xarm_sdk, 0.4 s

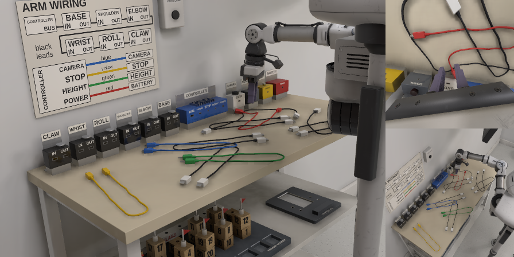R 755 -242 59, 8 5 -100, -45 89 0, 24. Base. Camera -255 920 460, 72 -63 -31, -67 -74 -6
arm.set_servo_cartesian([754.5, -242.0, 58.6, 179.8, 5.4, -153.2])
arm.set_gripper_position(184)
base.move(0.0, 0.0, 0.0)

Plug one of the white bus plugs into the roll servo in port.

arm.set_servo_cartesian([755.7, -241.0, 55.7, 179.9, 5.6, -153.9])
base.move(-0.1, -0.1, 0.0)
